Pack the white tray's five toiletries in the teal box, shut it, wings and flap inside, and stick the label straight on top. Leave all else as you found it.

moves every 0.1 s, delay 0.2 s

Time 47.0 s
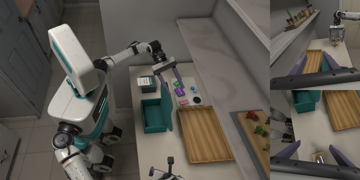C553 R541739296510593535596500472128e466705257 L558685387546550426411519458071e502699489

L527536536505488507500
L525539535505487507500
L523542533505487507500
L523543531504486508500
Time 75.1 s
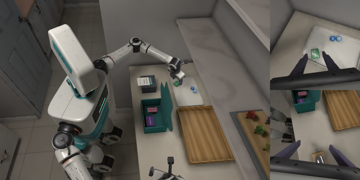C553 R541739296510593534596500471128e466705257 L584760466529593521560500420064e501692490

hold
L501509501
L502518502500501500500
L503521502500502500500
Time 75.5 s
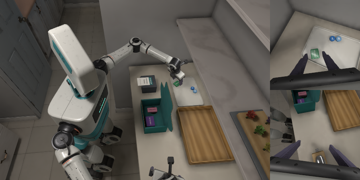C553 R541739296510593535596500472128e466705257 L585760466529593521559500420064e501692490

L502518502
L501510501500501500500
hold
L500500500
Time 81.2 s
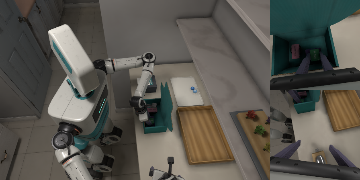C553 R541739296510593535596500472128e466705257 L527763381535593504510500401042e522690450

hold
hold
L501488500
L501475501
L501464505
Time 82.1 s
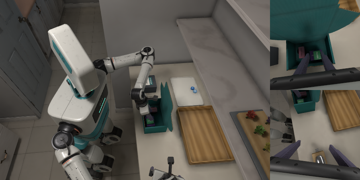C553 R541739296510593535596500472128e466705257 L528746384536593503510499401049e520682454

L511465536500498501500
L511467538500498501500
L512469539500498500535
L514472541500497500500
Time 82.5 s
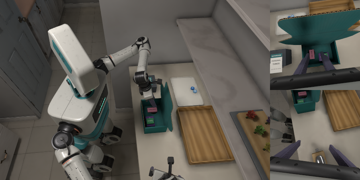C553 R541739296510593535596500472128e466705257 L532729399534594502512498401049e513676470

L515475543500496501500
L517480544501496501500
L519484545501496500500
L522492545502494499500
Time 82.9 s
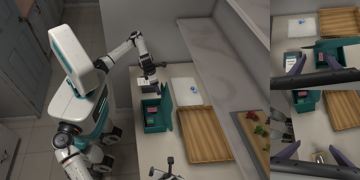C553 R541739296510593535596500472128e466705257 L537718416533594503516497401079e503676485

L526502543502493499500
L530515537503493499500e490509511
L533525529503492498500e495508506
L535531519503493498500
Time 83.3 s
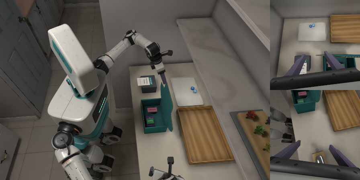C553 R541739296510593535596500472128e466705257 L548716438533594508525499403084e495680494

L535535512502494498500
L536537506502495498500
L537537503501495498500
L539536500501496498500
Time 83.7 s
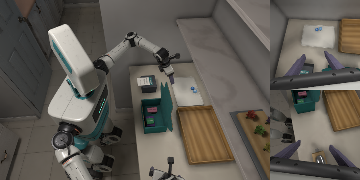C553 R541739296510593534596500471128e466705257 L563730446533593514535502406084e495684495

L540534499501498498500
L542531498500498498500
L544529499
L546526500499499499500
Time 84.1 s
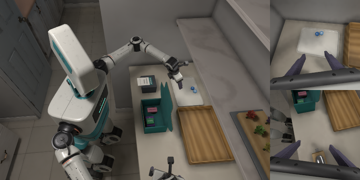C553 R541739296510593534596500471128e466705257 L580745448533593518540503408084e502688488

L547522501e521506469
L546517503498501499500
L544513504498501499500
L536510504498501499500
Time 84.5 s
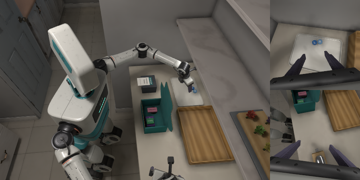C553 R541739296510593534596500471128e466704257 L601756449532593517542502409084e512692476

L526507502
L515503500
L506501498500500499500
hold
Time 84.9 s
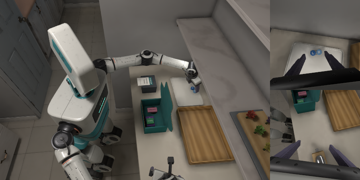C553 R541739296510593534596500471128e466704257 L613760452532594515541500409084e519695461

hold
L500500499
hold
L501504500
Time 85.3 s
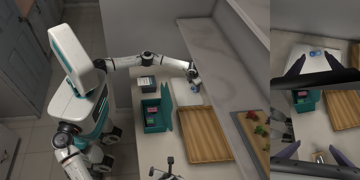C553 R541739296510593535596500472128e466704257 L615760452533593515541500409084e519695459

L502512500
L503519500
L504520501500501500500
L503515501
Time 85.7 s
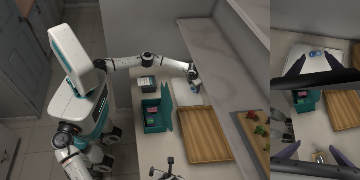C553 R541739296510593535596500472128e466704257 L615764452533593515541500409084e520696459

hold
L501501501
L500500501500500500460
L500500500500500500460
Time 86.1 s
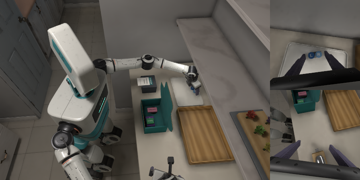C553 R541739296510593534596500472128e466704257 L616769452533593514540500408084e520699456

L500500500500500500460
hold
hold
hold
L500500500500500500460
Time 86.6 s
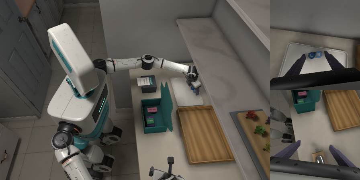C553 R541739296510593535596500472128e466704257 L616769452533593514540500408084e520699456

L500500500500500500490
L500500500500500500490
L500500500500500500490
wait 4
L498488499
L494477497
L485476495500501499500
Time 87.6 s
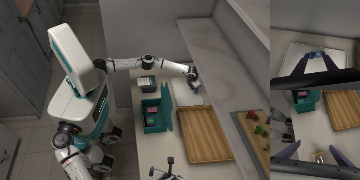C553 R541739296510593535596500472128e466704257 L616769452533593514540500408061e520699456

L477481493500502498500
L472482493501502497500
L464479493501502497500
L457475495501502498500
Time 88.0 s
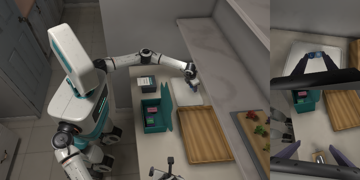C553 R541739296510593535596500472128e466704257 L612760450535593514539500408061e516694468

L454472497500503499500
L455470498500503500500
L456469498501502501500
L456468498501502501500
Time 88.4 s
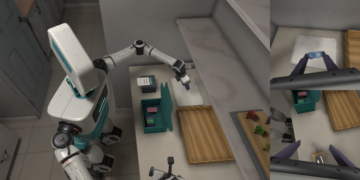C553 R541739296510593535596500472128e466704257 L593748447541590514535499406061e506690484

L456468498501502501500e481488517
L456468497501502501500
L457468494501502502500
L457468492500502503500
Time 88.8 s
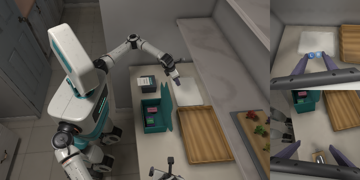C553 R541739296510593535596500472128e466704257 L573734446542590514532500405061e497686494

L457469488500503503500
L458471482500503503500
L460475474500503504500
L463481466500504504500e513479482
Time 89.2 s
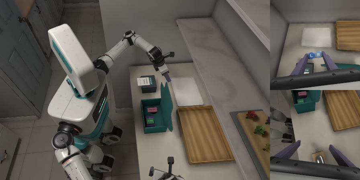C553 R541739296510593535596500472128e466705257 L556722443541590513529501404061e492682497

L470492457500505504500e515474477
L478502451500505503500e520476471
L487511449499504503500e524484466
L494519449498504503500e525493464
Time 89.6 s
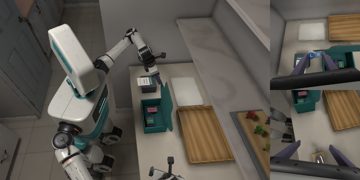C553 R541739296510593534596500472128e466705257 L538712428538592511522502403061e497673490

L499525450498504502500e524498464
L503528452498504501500
L506531455498503500500
L507535458498503500500
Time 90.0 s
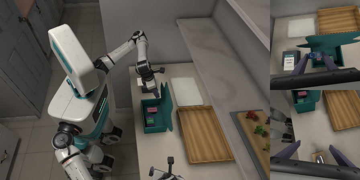C553 R541739296510593534596500472128e466705257 L535720406535593508517502401061e508669474

L508537463498503500500
L508537468
L507532477499502499500
L505524486
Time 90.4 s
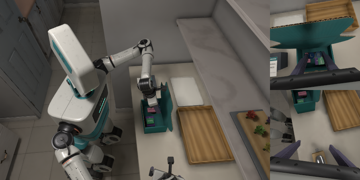C553 R541739296510593534596500471128e466705257 L538735387535594505512501401061e517673459

L502512493
hold
L500500500
hold
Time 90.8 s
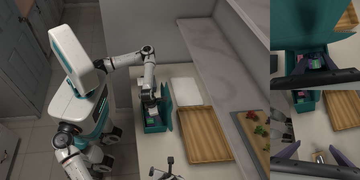C553 R541739296510593534596500472128e466705257 L540745380536593504511500401061e520678452

L500502500
L500510500
L500519500
L500529500e502510499
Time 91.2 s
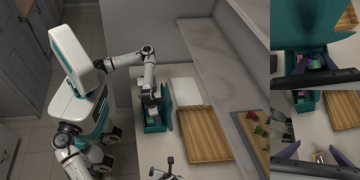C553 R541739296510593535596500472128e466705257 L540746380536593504511500401061e520679453

L500535500
L500534500
L500529500
L500522500
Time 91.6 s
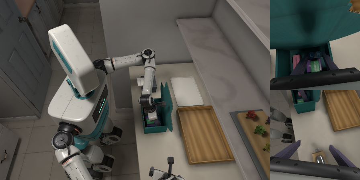C553 R541739295510593534596500471128e466705257 L540760380536593504511500401061e521684452

L500515499500501500510
L500508500500500500508
hold
L500500500
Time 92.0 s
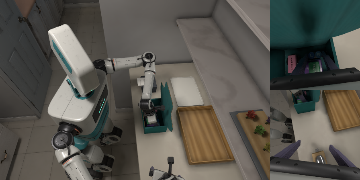C553 R541739296510593534596500471128e466705257 L540769380536593504510500401061e522689451

hold
hold
hold
hold
hold
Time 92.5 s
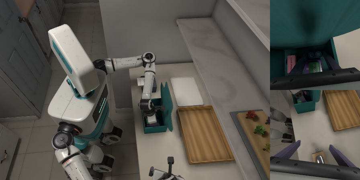C553 R541739296510593535596500472128e466705257 L540769380536593504511500401071e522690451

hold
hold
L500488500
L500474500500501500500
L499463501500502500500
